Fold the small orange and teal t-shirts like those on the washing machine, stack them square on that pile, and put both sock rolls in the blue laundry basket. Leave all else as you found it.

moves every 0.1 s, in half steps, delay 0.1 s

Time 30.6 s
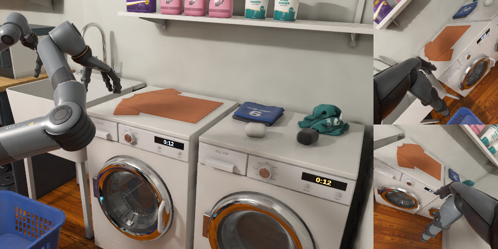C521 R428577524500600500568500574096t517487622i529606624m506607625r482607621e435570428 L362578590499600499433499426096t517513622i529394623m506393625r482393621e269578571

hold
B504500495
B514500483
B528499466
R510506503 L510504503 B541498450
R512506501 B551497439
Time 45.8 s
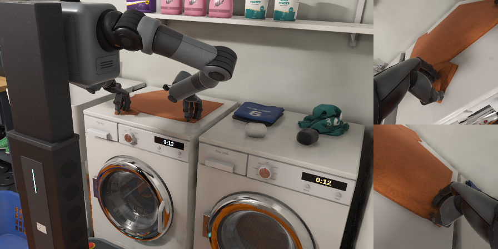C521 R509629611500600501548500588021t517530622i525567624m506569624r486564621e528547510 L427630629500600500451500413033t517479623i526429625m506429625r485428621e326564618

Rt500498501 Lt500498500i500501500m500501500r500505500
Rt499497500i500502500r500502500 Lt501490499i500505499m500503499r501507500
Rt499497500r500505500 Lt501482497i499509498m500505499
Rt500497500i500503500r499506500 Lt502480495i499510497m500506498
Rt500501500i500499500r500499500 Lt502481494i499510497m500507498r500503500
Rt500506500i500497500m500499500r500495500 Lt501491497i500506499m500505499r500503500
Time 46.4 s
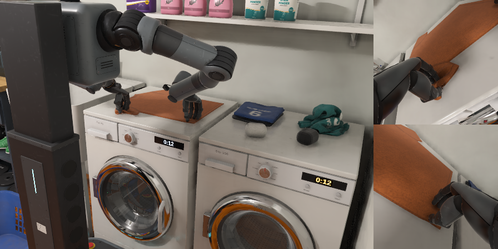C521 R509629611500600501548500588026t517526623i525568624m506569624r486568621e528547510 L427630629500600500451500413012t518464621i525438623m506434623r486435621e326564618

Rt501511498i500494499m500497499 Lt499501501i500501501r500504500
Rt501513497i499494498 Lt499505502i500500501m500500501r500504500
Rt501514496i499492498m500495499r500498500 Lt499505502m500500501
Lt499505502i500499501m500500501r500503500
Rt501513495i499492498m500495499r500498500 Lt500501501i500501500m500501500
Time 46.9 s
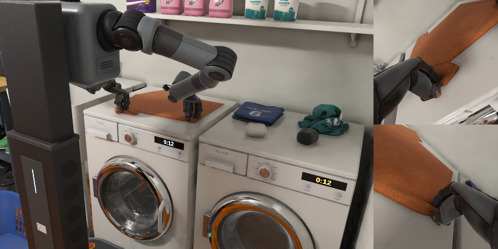C521 R509630611500600500548500588008t518539621i525561623m506565623r486563621e528547510 L427630629500600500451500413006t518461620i525441623m506438623r486440621e326564618

Ri499493498m500496499r500497500 Lt500499500m500502500
Rt502512495i499491497m500495499 Lt501492498i500505499m500503500r500501500
Rt502510496r500498500 Lt501489496i499506498m500504499r500501500
Rt503517492i499487495m500495499r500498500 Lt502482493i499510496m500506498r500502500
Rr500498500 Lt502483493i499511496m500506498
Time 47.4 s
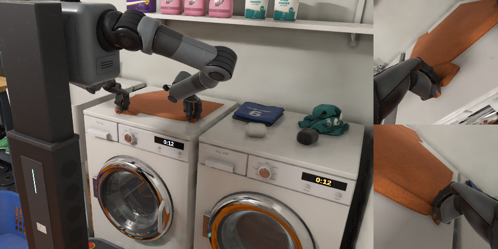C521 R509630611500600500548500588000t518545619i525559623m506559622r486559621e528547510 L427630629500600500451500413001t518459620i524443623m506441623r486442621e326564618

Rt503520490i499484494m500494498r500498500 Lt503478489i499515494m500507497r500502500
Rt503521489i499483494m500494498r500498500 Lt503477488i499516493m500507497r500502500
Rt504521489i499482493m500494498 Lt504476487i499518493m500508497r500502500
Rt504522489i498482493m500493498r500498500
Rt504522488i498481492r500498500 Lt504476487m500508497r500501500
Rt504523488m500492497r500498500 Lt504475487i498519492m500509497r500502500
Rr500498500 Lt504474487
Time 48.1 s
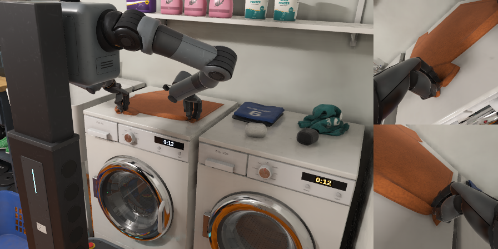C521 R509629611500600500548500588000t517547620i524558624m506557623r487555621e528547510 L427630629500600500451500413000t517457620i524443624m506444624r487447621e326564618

Ri498481492 Li498520491m500509496r500502500
Rt505524487i498480492m500492497 Lt504473486m500509496r500502500
Rr500499500 Li498521491m500510496
R500496498m500491496 L500492500
R498488496t505525486i498480491r500498500 L498482498t504473485m500510495
R495482492498500500500m500491496 L495476492498500502500i498522490m500510495r500501500
R493482487496500502500i498480491 L493478487496500502500t505472485
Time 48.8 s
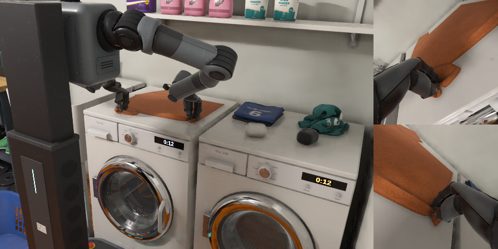C521 R509628610500600500548500588000t516546620i524557624m506556623r487553621e528546510 L427628629500600500451500413000t517457621i524443625m506445624r487449621e326563618

R488486479496500502500 L488482479494500503500
R485490471494500503500t505526486 L483488469494500505500
R481494464492500505500i498480491m500491496e503480488 L481492464494500505500m500511495r500501500
R478496460492500505500e503480486 L480494460492500505500
R478498462492500505500i498479490e503482486 L478494462492500505500
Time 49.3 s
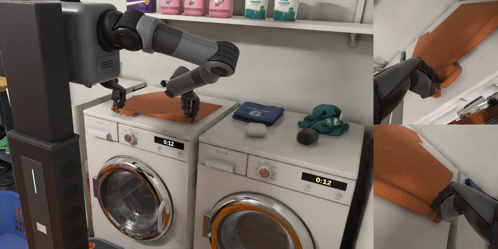C521 R505625604497600495548505587000t516547620i524556624m506556624r487552621e529542507 L423624622497600496452495413000t517456621i524443625m506445624r487450621e323562617

R481498466492500503500m500490495r500499500e501490486 L481494464492500503500
R481496468492500503500e501490486 L481494466492500503500t505471484
R481498466494500505500e500486484 L481496466494500505500
R481498466494500505500 L481496466494500505500
R481498466492500503500 L483496465492500505500e483520467
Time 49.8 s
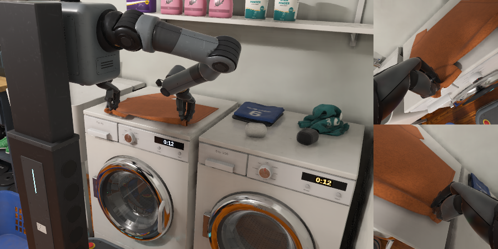C521 R499624593493599489548513587000t516547620i524556625m506556624r487551621e530538502 L417622611493599489452487413000t517456621i524443625m506445624r487451621e319561615

R483498469494500503500 L487496467494502503500e477552430
R488498477496500502500 L488498477496500502500e479568404
R493500487 L489500489e487546427
R497500494498500500500 Le495518468
hold
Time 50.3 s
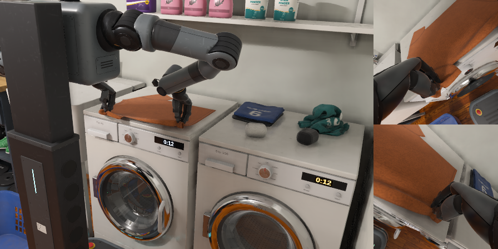C521 R496624587491599485548517586000t516547620i524556625m506556624r487551621e529536500 L414621605491598484452482414000t517456621i524443625m506445624r487451621e315571599

hold
hold
R500500500
L502496502
R500498502 L507488509e508518483
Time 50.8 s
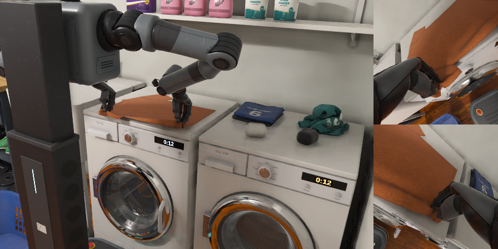C521 R496624587491598485548518586000t516547620i524556625m506556624r487551621e529536500 L414621605491598485452482414000t517456621i524443625m506445624r487451621e315572598

R502496504498500502500 L512478519498500500500e515532472
R502494504 L517468529498500502500i498522490e525532484
R502494504496500500500 L519464534498500502500
R505494508496500500500 L522466538496500502500
R505494510496500502500 L524470540
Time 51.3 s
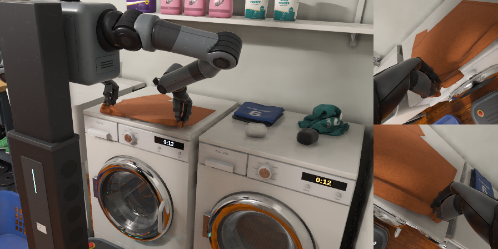C521 R496623587490598483547519586000t516547620i524556625m506556624r487551621e530535501 L417615611490598483452481414000t517457621i524443625m506445624r487451621e320578596

R505494510496500502500 L524472542498500502500
R507496511496500502500 L524474542496500502500
R507496513496500502500 L526474546
R507496515494500503500 L527478548496500500500
R510496517494500503500 L527482548496500502500
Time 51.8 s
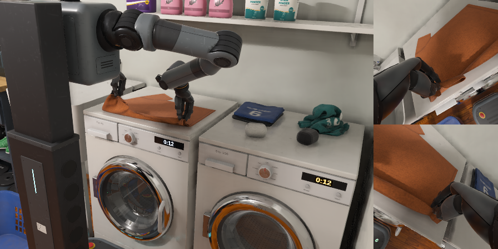C521 R498622590488597479547524585000t516547620i524556625m506556624r487551621e530535504 L424607624488597480453477415000t517457621i524443625m506445624r487451621e332579606

R510498517494500503500 L527486548
R510498517494500503500 L527494548496500502500
R509500515494500503500 L526502546494500503500
R507502515494500503500 L527510548496500502500
R507502515494500505500 L527516548496500502500
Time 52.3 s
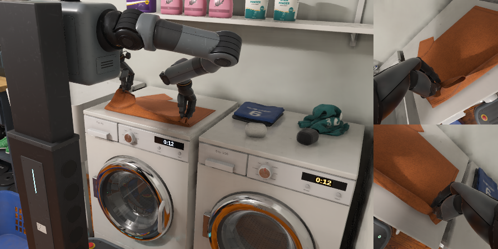C521 R500621594486596474546530584000t516547620i524556624m506556624r487551621e531535508 L431605636486596476453472416000t517457621i524443625m506445624r487451621e340579612

R507502515494500505500 L525520548494500503500
R509504515494500503500 L524524546494500503500
R509506513492500503500 L524526544496498500500
R507506513492500503500 L522528540496498500500
R507504513496500502500 L519530536498500502500
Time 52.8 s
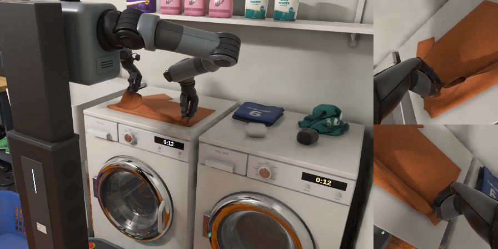C521 R502622598482593468545536581000t516547620i524556624m506556624r487551621e531537513 L438611648483594471454466418000t517457621i524443625m506445624r487451621e349577617

R505506512496500502500 L519534534498500502500
R505508510496500502500 L517540535498500500500
R507508511496500502500 L515540531498500500500
R505508510496500502500 L512534521
R505504506 L507524513500500500500
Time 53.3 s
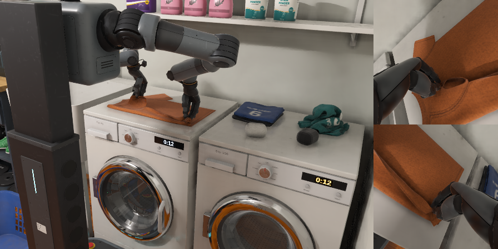C521 R504624601480591464544541580000t516547620i524556624m506556624r487551621e531538517 L443621657482593468455463419000t517457621i524444625m506445624r487451621e357577619

L503512506
hold
hold
hold
hold
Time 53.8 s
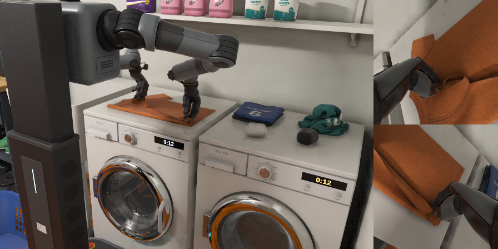C521 R504625602479591464544542579000t516548620i524556624m506556624r487551621e531539518 L444624659482593467455463419000t517457621i524444625m506445624r487451621e358577619

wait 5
Rm500490496
Rt504517491i499484493m500492497r500502500 Lt503479490i499517493m500508496r500498500
Rt502501499i500495498m500498499r499506500 Lt501495498i499506497m500501498r499494500
Rt501488503i500502500m500503500r499508500 Lt500508502i500498500m500496500r499492500
Rt501487503i500504500r499507500 Lt500510502i500497500m500495500r499492500
Rt501487503m500503500 Lt500510503i500497500
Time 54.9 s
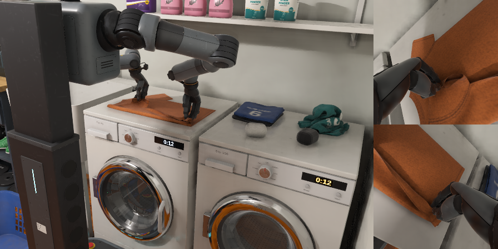C521 R504625602479591464544542579000t516544621i524557625m506557624r487556621e531539518 L444624659482593468455463419000t517458622i524443625m506444624r487446621e358577619

R500500502i500504500m500503500r500503500 Lt500506501i500497500m500497500r500496500
Ri500503500m500503500r500503500 L502500502t500504500i500497500m500497500r500496500
Rr500503500
Lt500501500
Rt500498499i500502500m500502500r500503500 Lt500502500i500497500m500498500r500497500
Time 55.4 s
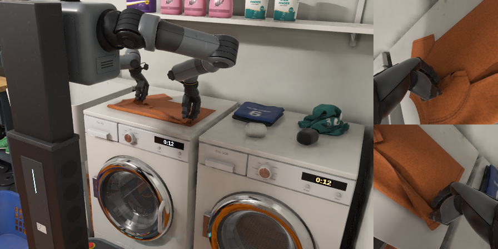C521 R505625602479591464544542579014t517531624i525562624m506562624r486562621e530539518 L444624659482593467455463419014t517469624i525439625m506438624r486438621e359577619

Rt500497499i500503500m500503500r500503500 L500498500t500502500i500497500m500497500
R500498502t500498500r500502500 L500498502t500502500
Rt500496500i500504500m500504500r500504500 Lt500504500i500496500m500496500r500496500
R502498504 L500498502t500503500i500498500m500498500r500498500
R502496504504500498500t500494500i500505500m500505500r500505500 L502496504502500498500t500506500i501495500m500495500r500495500
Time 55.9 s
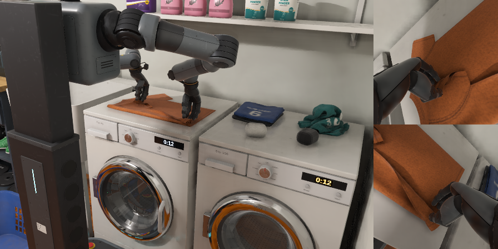C521 R505625603479591464544542579023t517527623i525567624m506567624r486567621e530539519 L444624660482593467455463419023t517473624i525434625m506433624r486433621e359576619

R503490506508500495500t500497500i500503500m500503500r500502500 L503492506506500497500t500502500i500498500m500498500r500498500
R505482510512500495500t500494500i501506500m500506500r500505500 L505484510508500495500t500506500i501494500m500494500r499494500e495492507
R509472515513500493500t500498500i500503500m500502500r500503500 L507474513510500495500t500502500i500498500m500498500r500498500
R512466519515500491500t500494500i501506500m500506500r499506500 L510468519512500495500t500507500i501494500m500494500r499494500
R514466525517500490500t500497500i500502500m500502500r500503500 L512466521511500493500t500502500i500498500m500498500r500498500
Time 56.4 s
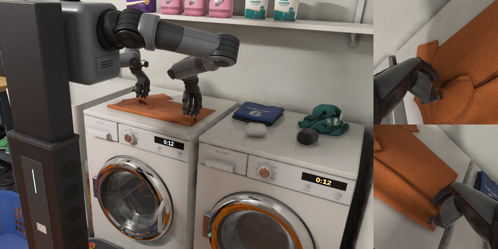C521 R507620606484595472546532583034t517522623i526572624m506572624r485572621e531538517 L446620663485595474454470417033t517478624i526429625m506428624r485428621e358575621

R515468527517500492500t500496500i500503500m500504500r500504500 L512468523513500491500t500504500i500496500m500496500r500496500
R515470529517500490500t500497500i500502500 L512470523515500491500m500498500
R517470533517500490500 L510470525517500490500t500503500i500497500m500497500r500497500
R519472536517500490500i500502500m500501500r500501500e501494508 L511470527517500490500
R524472540517500490500i500501500 L513472529517500490500
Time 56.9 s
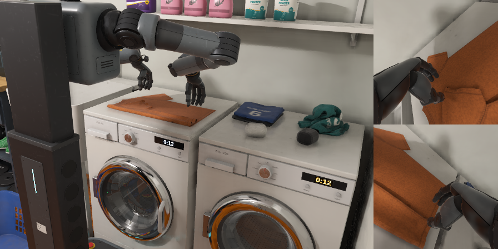C521 R511611614493599488548514587043t517517623i526576624m506576624r485577621e531536515 L450611670493599487452485414043t517483624i526424625m506424624r485423621e357574622

R524472542515500491500t500499500m500501500r500501500 L513472531517500492500t500501500m500499500r500499500
R522476538513500493500 L511476529513500493500
R517484529512500495500 L508482521510500495500
R508490517 L503490512506500497500
hold
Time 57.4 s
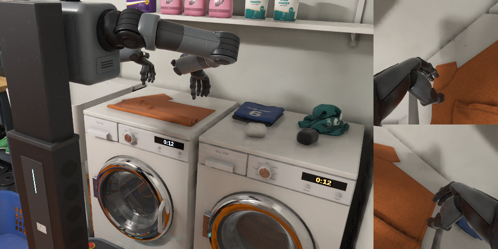C521 R517606624499600500548500588045t516516623i526577624m506577624r485578621e531536517 L453605677499600499451499413045t517484624i526423625m506422624r485422621e358572623

L500500500
hold
R502500502 L502502502
R512506519 L514506521
R524512538 L530512543
R537522555 L544522562
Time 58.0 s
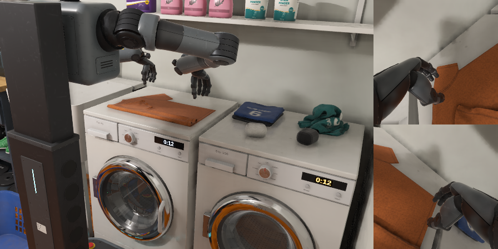C521 R519606627500600500548500588045t516516623i526577624m506577624r485578621e531537519 L455606680499600500451499413045t517484624i526423625m506422624r485422621e359572624

R542532564 L551530574
R540534563e485522558 L551534570
R533534553e485518552 L544536560502500498500
R526536542 L531536549
R519540532 L524538542
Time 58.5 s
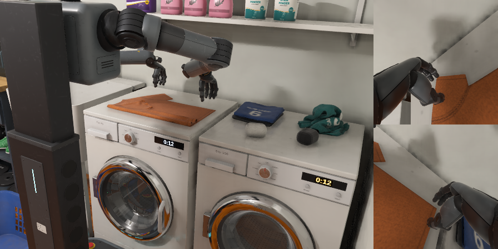C521 R529615643499600500548501588045t516516623i526577624m506577624r485578621e528542533 L467615698499600499451499413045t517484624i526423625m506422624r485422621e378565627

R515546527 L519546534
R512550521 L517552527
R507546511 L510546517
R503532506 L505532508
R498520500 L500520502
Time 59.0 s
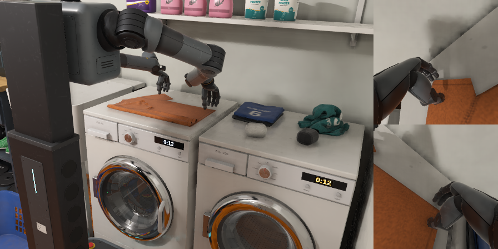C521 R532627649499600500548501588045t516516623i526577624m506577624r485578621e523549541 L471627705499600499451499413045t517484624i526423625m506422624r485422621e394560625

R498510498 L500510500
hold
hold
hold
R500504500 L498504500
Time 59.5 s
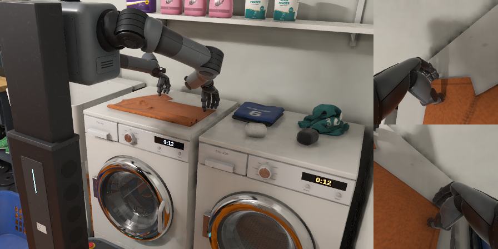C521 R532629649499600500548500588045t516516623i526577624m506577624r485578621e522551541 L472629705500600500451500413045t517484624i526423625m506422624r485422621e396560623

R500506500 L498508498
hold
R500504500
hold
hold
L502504502
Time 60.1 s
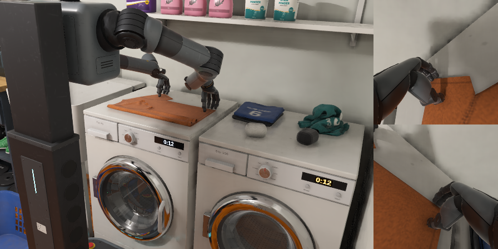C521 R532629649499600500548500588045t516516623i526577624m506577624r485578621e521552542 L471630705500600500451500413045t517484624i526423625m506422624r485422621e397560623

L502506502
Rt501501501 L500504500
hold
L498504500500498500500
hold
